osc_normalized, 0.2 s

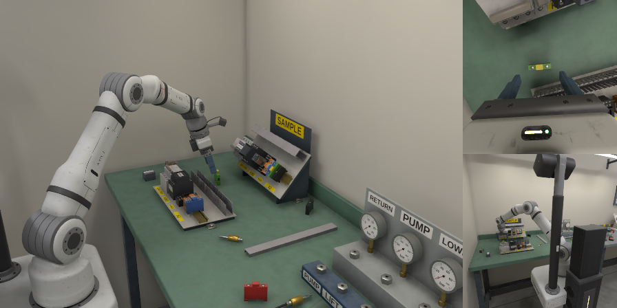R 623 372 952, 26 -5 -96, -23 -97 -1, 80. Base. Camera 24 -1026 1595, 41 84 -37, 90 -44 -1

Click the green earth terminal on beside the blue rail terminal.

[0.035, -0.006, -0.122, 0.000, 0.007, 0.007, -0.46, 0.000, 0.000, 0.000]
